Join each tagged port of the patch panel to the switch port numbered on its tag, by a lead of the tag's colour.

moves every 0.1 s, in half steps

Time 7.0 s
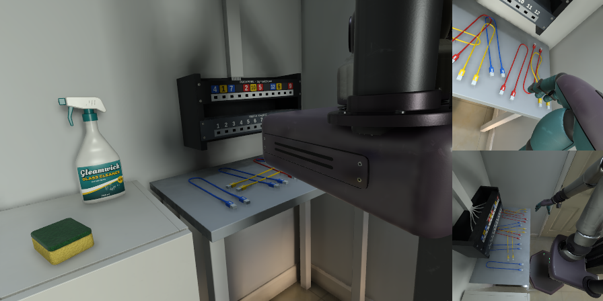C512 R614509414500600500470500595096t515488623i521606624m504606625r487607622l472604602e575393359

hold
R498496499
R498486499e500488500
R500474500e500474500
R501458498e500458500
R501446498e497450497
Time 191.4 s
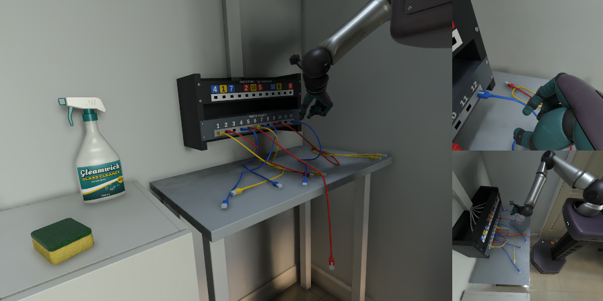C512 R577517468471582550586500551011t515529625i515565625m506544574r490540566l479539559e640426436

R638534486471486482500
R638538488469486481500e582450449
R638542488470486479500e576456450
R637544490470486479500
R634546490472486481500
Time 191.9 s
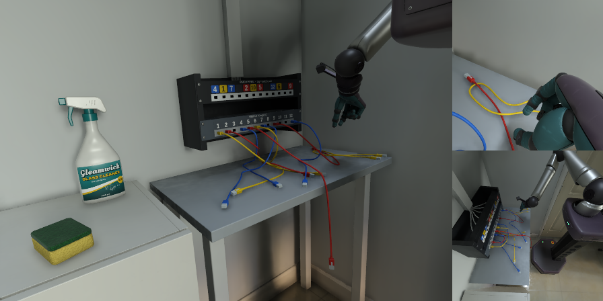C512 R605525465479593529581500559011t515529625i515565625m506544574r490540566l479539559e657416427

R630546492472488481500
R624548492475488480500e529480473
R614550494476488482500e523492480
R602552494479490481500e519506487
R581556496483492485500
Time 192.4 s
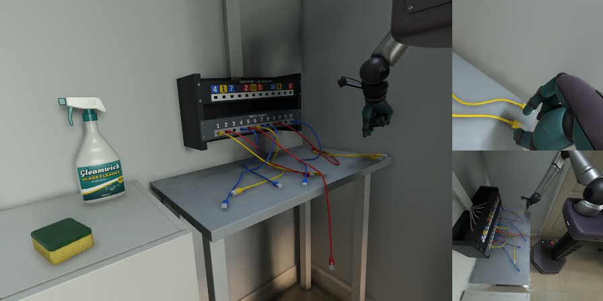C512 R629536464490599510575501566011t515529625i515565625m506544574r490540566l479539559e663413421

R558562498488494489500
R533562499
R513556501
R501540498
hold
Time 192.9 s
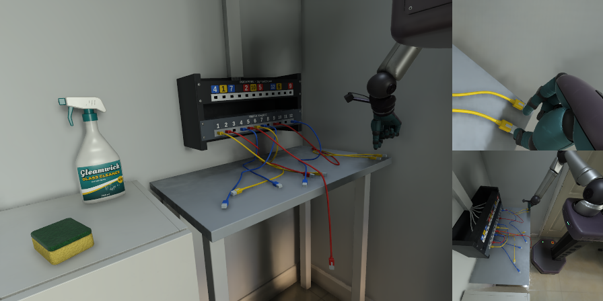C512 R637547464494600504574502568011t515529625i515565625m506544574r490540566l479539559e663420423

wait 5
R498498499
hold
hold
R492512503500494500500
R486526507502490501500
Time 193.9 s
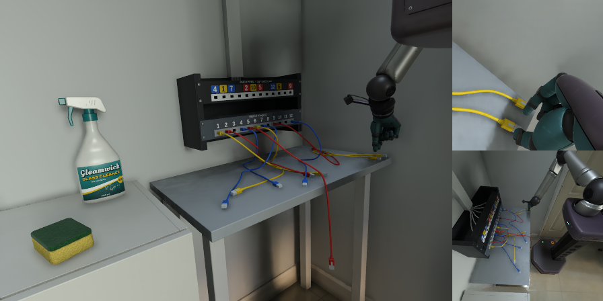C512 R637548464494600505574501568011t515529625i515565625m506544574r490540566l479539559e663422423

R483536507
R489536504502494501500e503542503
R493530502e504532501
R497524500
R500518500
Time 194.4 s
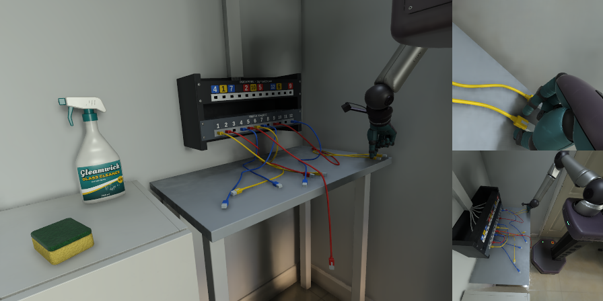C512 R634555465493600505570502571011t515529625i515565625m506544574r490540566l479539559e662428424

R498514499
hold
hold
hold
Rt500506500i500497501
hold
